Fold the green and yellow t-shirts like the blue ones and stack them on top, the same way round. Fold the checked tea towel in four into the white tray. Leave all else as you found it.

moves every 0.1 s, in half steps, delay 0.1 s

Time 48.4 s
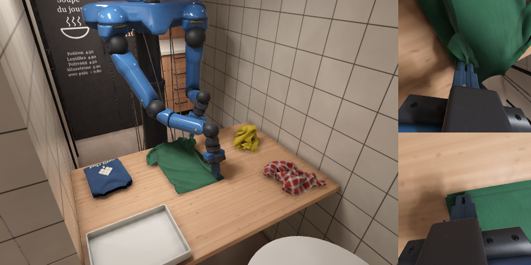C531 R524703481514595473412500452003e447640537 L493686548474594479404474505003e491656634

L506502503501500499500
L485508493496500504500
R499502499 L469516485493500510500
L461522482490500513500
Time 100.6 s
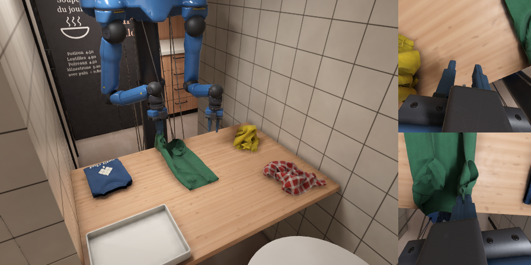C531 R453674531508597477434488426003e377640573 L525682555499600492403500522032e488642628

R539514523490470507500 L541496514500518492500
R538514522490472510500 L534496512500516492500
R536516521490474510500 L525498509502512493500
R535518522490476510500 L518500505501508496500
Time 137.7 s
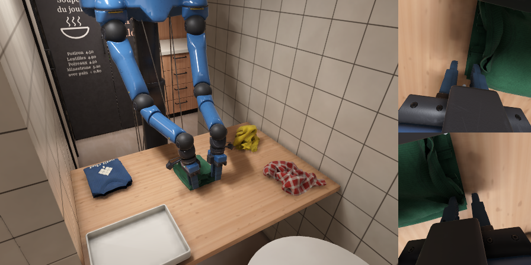C531 R498702462517598491547483413026e435627525 L524702476498598481452516586026e507626564

R503490489 L507490493
R497478494 L508478500
R494466494 L513466504
R492462494 L517462506
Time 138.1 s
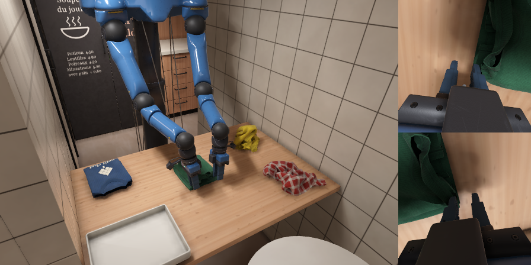C531 R498698460517598490547483414026e435627525 L526697476499598480452517586026e508626564

R489460494 L520460509
R483464494 L528464520
R475470497 L536470532
R466470499499500501500 L546472545
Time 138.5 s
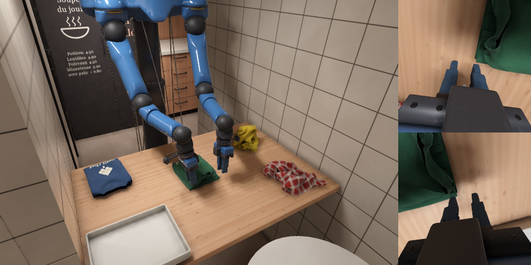C531 R494690459518598490547483414026e432629526 L532690480499598480452517586026e509629568

R460470502 L553470555500500497500
R457474505 L555472558
R460478505499500501500 L553478555501500499500
R469484502 L542486543
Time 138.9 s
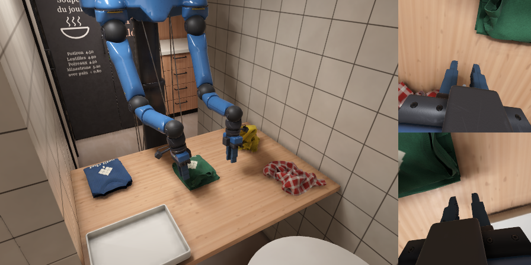C531 R485684460517598489547482414026e427632529 L544684492500598480452518586026e512633577

R479490501 L528490529
R489494500 L514496514
hold
R500500500
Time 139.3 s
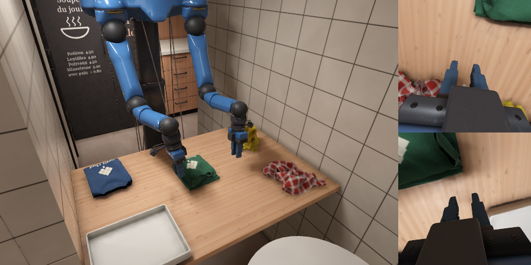C531 R482682460516598489547482414026e425633530 L548682496500598480452517586026e513634579

hold
L500498500
hold
R500500500501504501522 L499500499501496501514
R501502501503508500500 L496500499503492503500
R500502503507514499500 L493502498503488506500
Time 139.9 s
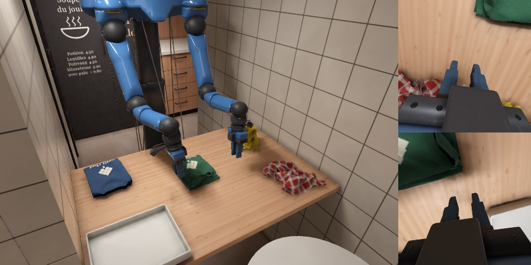C531 R482683460516598489545483412026e425633530 L547682496500598482450516585026e513633578

R500504506511522497500 L489504500504480510500
R501504504513526499500 L489504500505474514500
R501504504513528499500 L487504498507472516500
R501504504514528497500 L487504498507472516500
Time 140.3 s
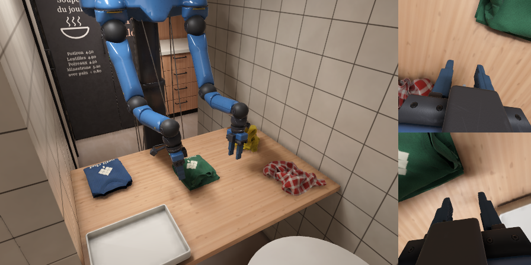C531 R482684461516599495527491404048e426632528 L545683496493599485434507575040e514632576

R503506506514528497500 L487506498505472514500
R503504506514528497500 L487506498505472514500
R501504507514528497500 L486504500505472514500
R501504504514528497500 L487504498505472514500
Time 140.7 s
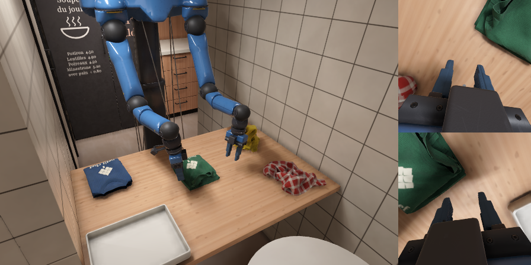C531 R483685462518598503506502400048e427631526 L542685495486598487419496559040e515631574

R501504504514528497500 L489504500507472516500
R501504504514528497500 L489504500507472516500
R501506507514528497500 L487506498505472514500
R501506504513528499500 L487506498505472514500
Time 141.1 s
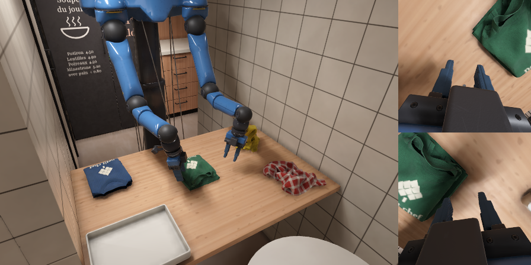C531 R483686463521597509484513402048e427630524 L539686495477597488410484539040e516630573

R501506504513528499500 L487504498505472514500
R503504506514528497500 L487506498505472514500
R503504506514528497500 L487506498507472516500
R501506504514528497500 L487506498507472516500
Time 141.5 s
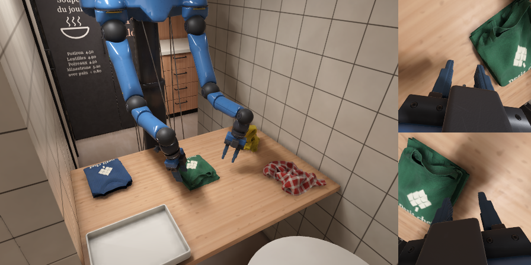C531 R484687464525596515464523410048e426629523 L537687494469594487406471518040e517629573

R503506506514528497500 L486506497505474514500
R503506506514528497500 L486506497505474514500
R503508506514528497500 L487506498504472516500
R503508506514528497500 L487506498505472514500
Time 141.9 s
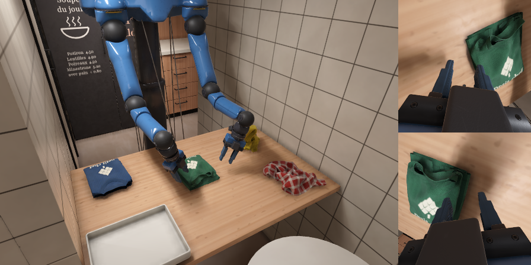C531 R484689465530593519446533423048e425629522 L534689494462591483408460497040e518630573

R503508506513528499500 L484508498505472514500
R503508506513528499500 L483510497505472514500
R504510507514528497500 L483512497507472516500
R505512509514528497500 L482512495507472516500
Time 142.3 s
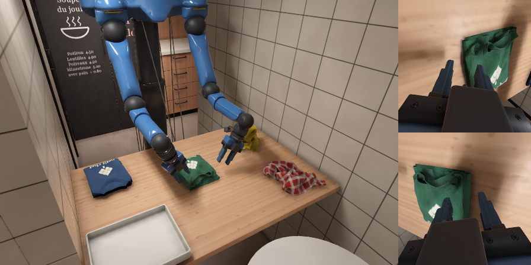C531 R485691466536591522431542441048e424630522 L530691493456587479416451475040e517631575

R505514509513528499500 L482512495505474514500
R507514507510522499500 L482514495504480510500
R506516506507514499500 L485514495501486507500
R507516507 L486516494501492504500
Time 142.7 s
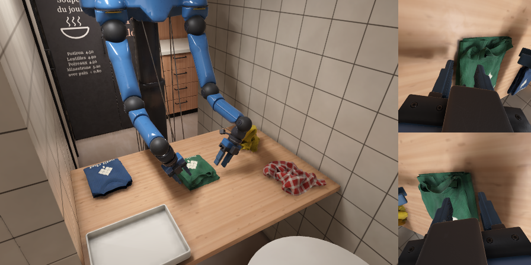C531 R487695468540589523423546456048e423630523 L526694492452584474426446461040e516631576

R508518506501502499500 L486520494
R508524506 L489524494
R510526504 L489526494
R511524506 L490524493
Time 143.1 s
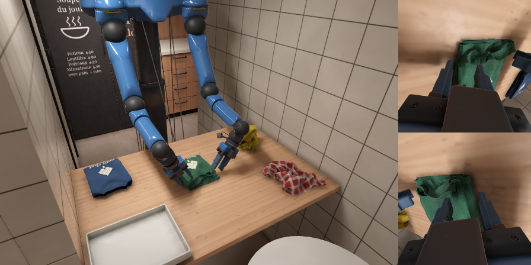C531 R489700469541588523423547457048e425630523 L524700490452584474427445459040e516631575

R508522506 L492522494
R507518504 L493518498
R506514503 L494514500
R504508501 L497508500
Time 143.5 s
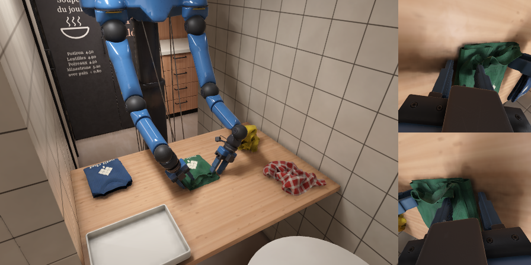C531 R490703470541588523423547457048e426629522 L522703490452584474426445460040e516630573

hold
hold
hold
R503508503500500500460 L497508500499500501460
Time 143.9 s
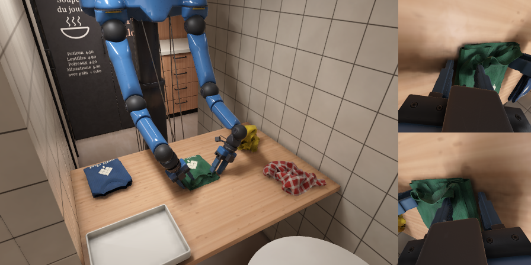C531 R490703470541589522422546457048e426629522 L522703490453584474426446460040e516630573

R503508503501500499460
R504508501501500499460
R503506500500500497460
R501502499500500497490
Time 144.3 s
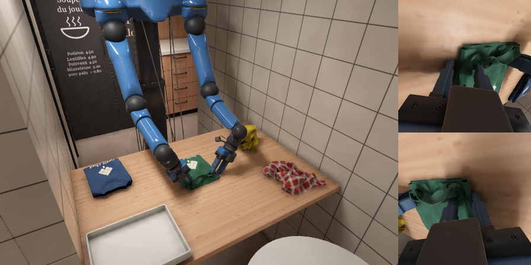C531 R491704470541589522423546457015e426629522 L522704490452584473427445460024e516630573

R500500500500500500493 L499500499500500500500
R499498501
hold
hold
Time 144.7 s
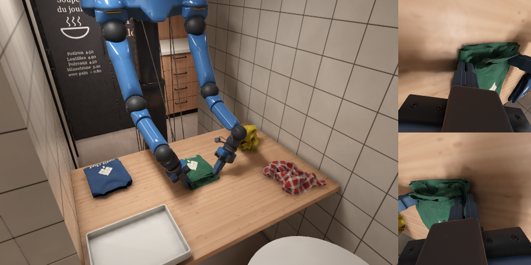C531 R490704470541589522423547457008e426629522 L522704489452584473427445460003e516630573

hold
hold
hold
hold
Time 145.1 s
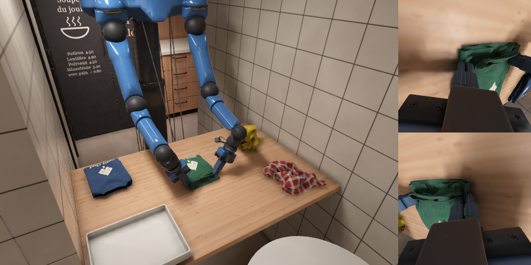C531 R490704470541588522423547457007e426629522 L522704489452584473427445460003e516630573

hold
hold
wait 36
R500502500
L500502500
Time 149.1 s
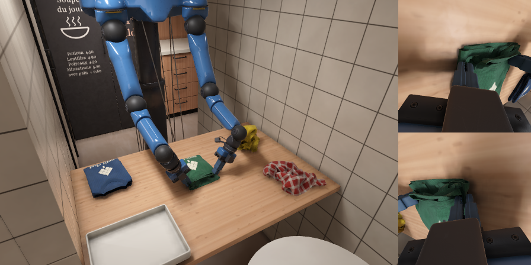C531 R490705470541588522423547457007e426629522 L522704489452584473427445460003e516630573

R501504501 L499504499
R501504501 L499504499
R501504501 L497504500
R501506501
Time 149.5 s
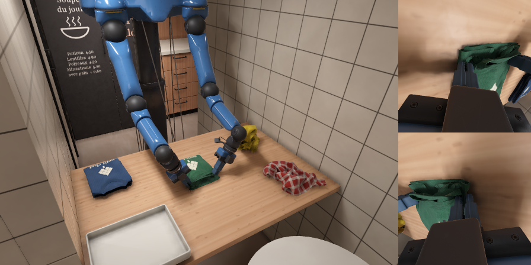C531 R491705470541588522423547457008e426629522 L521705489452584473427445460003e516630572

L499504499
R501504501
hold
hold
hold
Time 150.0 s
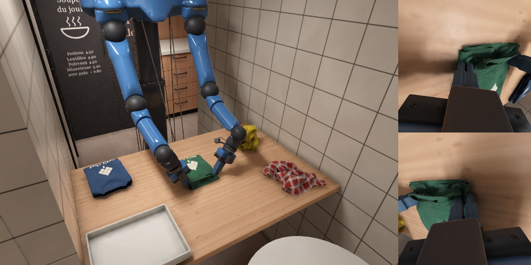C531 R491705470541588522423547457008e427628522 L521705489452584473427445460003e516629572

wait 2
L500498500501500499539
L500494500503500494500
L500490500506500492500
L501484501506500489500
L501484501506500489500
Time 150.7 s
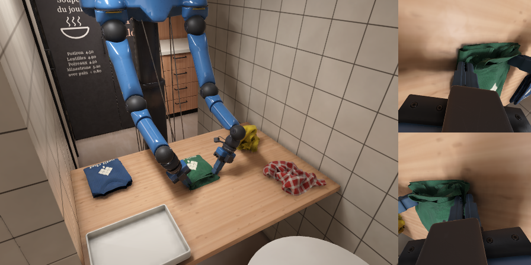C531 R491705470541588522423547457008e427628522 L521703489456587476424450459012e514631573

L501488501507500487500
L500492500507500485500
L496498499509500483500
L496502499510500482500
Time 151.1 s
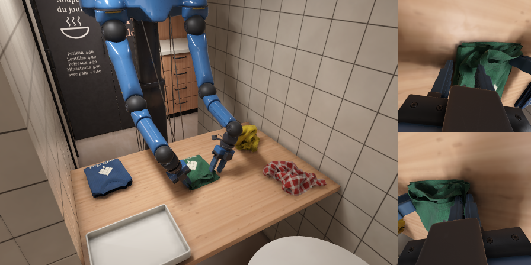C531 R491705470541588522423547457008e427628522 L521701490466592481419461456042e512631573

L494502497512500480500
L496502499510500485500
L499502499504500490500
L499506499501500496500
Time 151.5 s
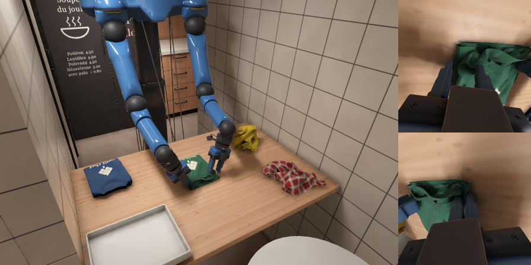C531 R491705470541588522423547457008e427628522 L520702489478597488415474454042e509631571

L500510500
L501514499
L500516500
L500512500
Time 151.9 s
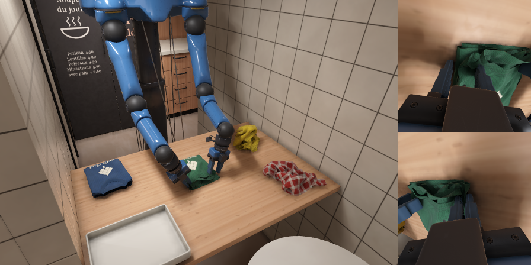C531 R491705470541588522423547457008e427628522 L520704489479597488415475454042e509630570

L500510500
hold
hold
hold
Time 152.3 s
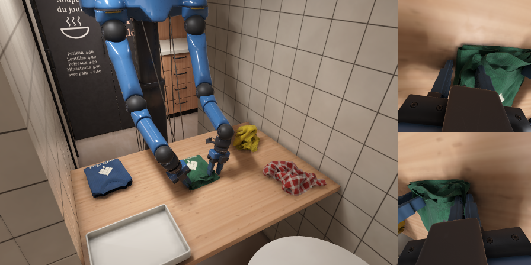C531 R491705470541588522423547457008e427628522 L520705489479597488415475454042e509630570

L500504500500500500460
L500504500500500500460
L500504500500500500460
hold
L500502500500500500463
hold
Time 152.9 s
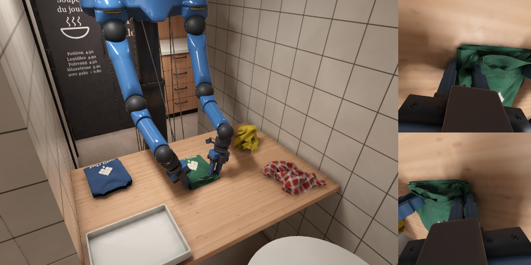C531 R491705470541588522423547457008e427628522 L520706489479597488415475454016e509630570

hold
hold
hold
L500506503
L500508503
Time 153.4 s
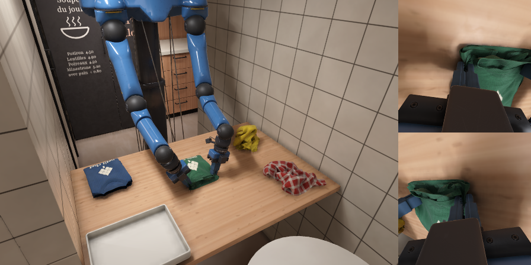C531 R491705470541588522423547457008e427628522 L520705489479597487415475454005e509630570

L500508503
L500508503
hold
L499510501
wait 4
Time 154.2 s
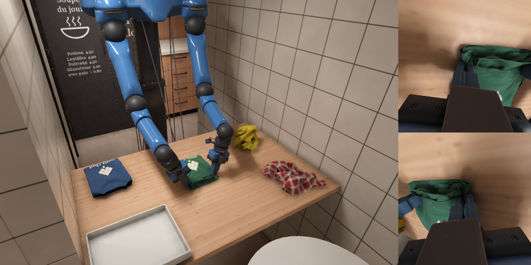C531 R491705470541588522423547457008e427628522 L520705489479597487415475454005e509630570

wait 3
R500498503500500500500 L499504504
R499492504497500500500 L497496506499500499500
R497482506494502500500 L496484507496500499500
R496470507492502500500 L496472507493498498500
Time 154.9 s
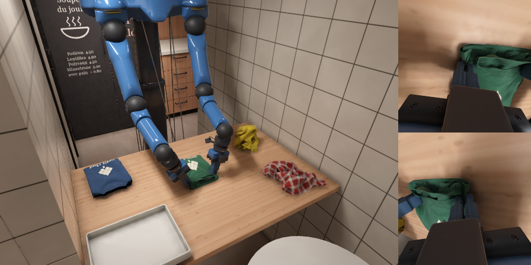C531 R491703471542589520422546457007e425631525 L520704489480597486415475454005e508632573

R494462508489502500500 L496460507490498498500
R494458511489502500500 L493454510489498497500
R493456513487502501500 L493452510489498497500
R493456513486504500500 L491454511487500498500
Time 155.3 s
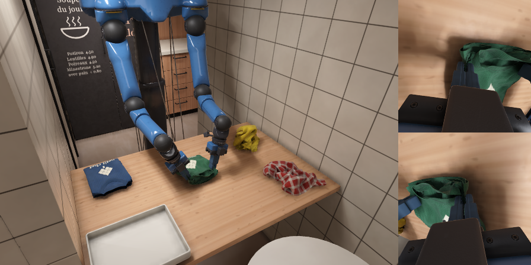C531 R489694473541590511422542454007e421635533 L518694491482596478415473455005e506636581

R490456515486504500500 L491454514487500498500
R487454521486502500500 L488452517487498498500
R484448527486502500500 L484448524486498497500
R480444531484504501500 L480446531486498497500
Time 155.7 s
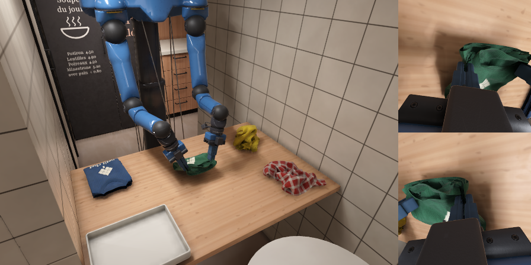C531 R486684478542591500421536451007e415639542 L516683495484593468415470457005e502639590

R477444533483504502500 L477444531486498497500
R475444535483504502500 L475444532484500498500
R475446535484502501500 L477446533484500498500
R474448533487502501500 L475448532487498498500
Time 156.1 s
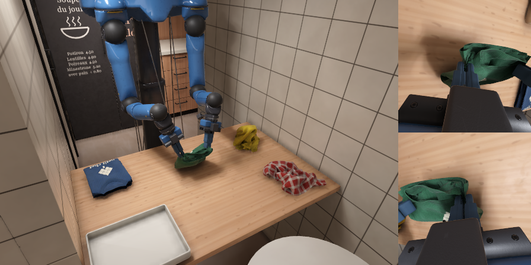C531 R481671485540590487419529449007e409642552 L511671502486589457415467460005e499642601

R470450529487504501500 L470450529489498500500
R464450526487504504500 L463450525490500501500
R454448525487502504500 L453448523489500500500
R444448523487502504500 L444446523489500500500
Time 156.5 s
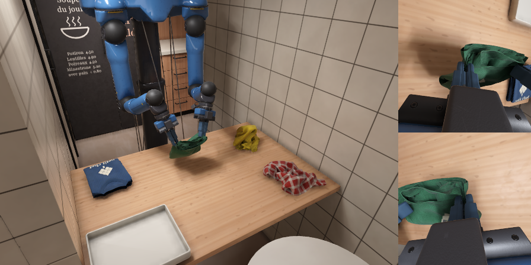C531 R473659491538589477417522449007e404643560 L502659508487585449415464462005e496643609

R440450521489502503500 L440448521492500500500
R442452517490502504500 L440452519492500500500
R446458513490502504500 L445458514492500500500
R452464510491502503500 L452464510493500501500
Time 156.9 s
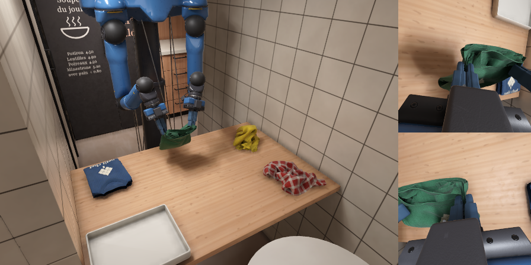C531 R460649496536588468416516449007e399643566 L489649513488581443415463464005e495643614

R465474506494502503500 L465474506496500501500
R479484504 L477484505496500501500
R489494503 L489492503
L497498500
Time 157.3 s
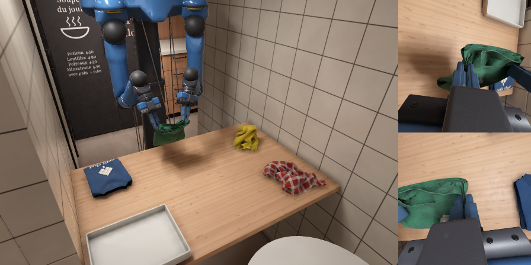C531 R454645497535587466415514449007e397643568 L484645514488580441415461465005e495643614

R500500500499500501500
hold
hold
hold
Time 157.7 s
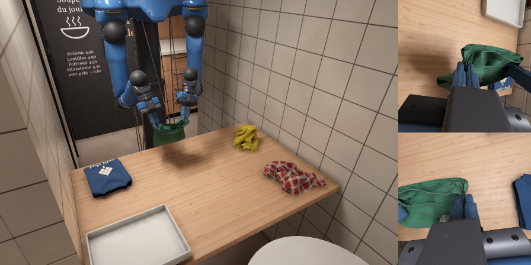C531 R454645497534587465415513449007e397643568 L484645514488580441415461465005e495643614

hold
hold
hold
hold
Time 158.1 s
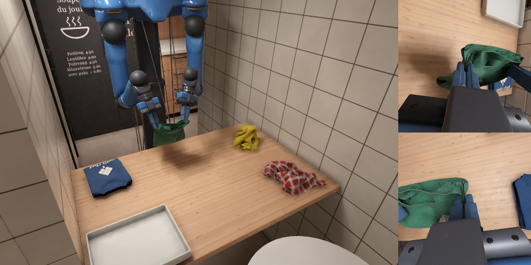C531 R454645497534587465415513449007e397643568 L484645514488580441415461465005e495643614

hold
B499500500
B497497500
B493490500
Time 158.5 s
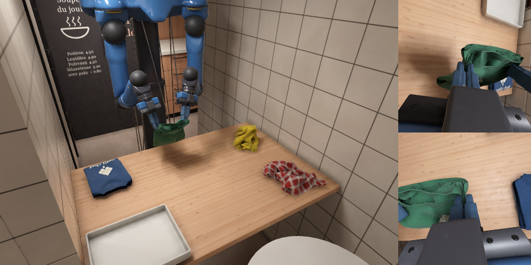C531 R454645497534587465415513449007e397643568 L484645514488580441415461465005e494643614

B488482501
B483475501
B479470500
B476466500
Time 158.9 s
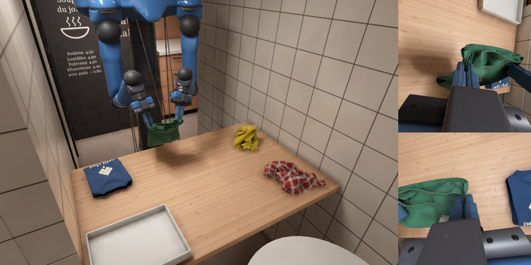C531 R442645498534587465415513449007e384643569 L472645515487580441415461465005e482643616

B475464501
B475464501
B476465501
B478468500
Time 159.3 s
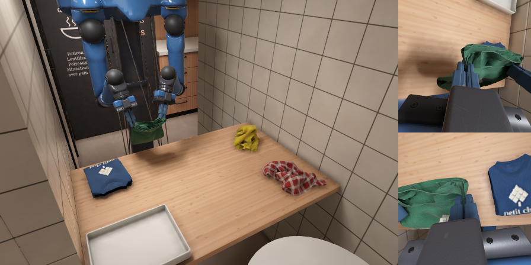C531 R422645501534587465415513449007e365643571 L452645518488580441415461465005e463643618

B481473500
B485479500
B490486501
B495493500
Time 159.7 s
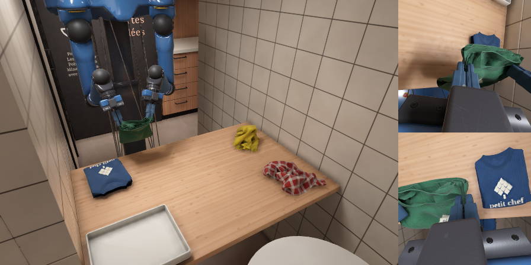C531 R409645502535587465415513448007e353643573 L439645519488580441415461464005e451643619

hold
hold
hold
hold
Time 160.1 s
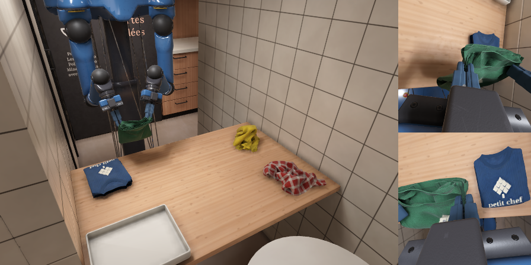C531 R411645502534587465415513449007e353643573 L440645519488580441415461465005e450643619

hold
hold
hold
hold
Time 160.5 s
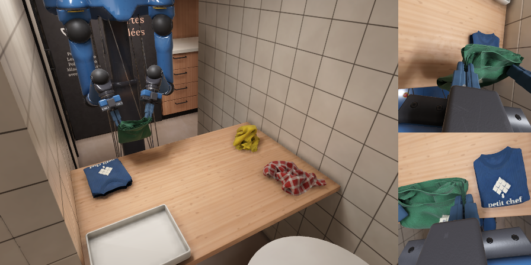C531 R410645502534587465415513449007e353643573 L439645519488580441415461465005e450643619

hold
hold
hold
hold
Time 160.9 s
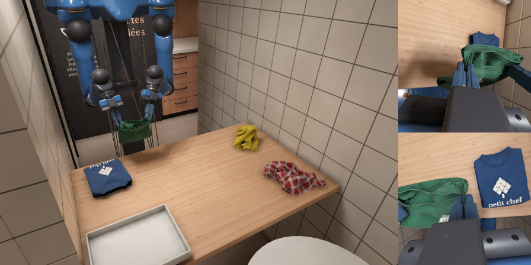C531 R410645502534587465415513449007e353643573 L440645519488580441415461465005e450643619

R492500497 L490500498
R482502493500500503500 L480500494
R466502488497500506500 L466502488500500503500
R452502482496500507500 L451504483501498504500
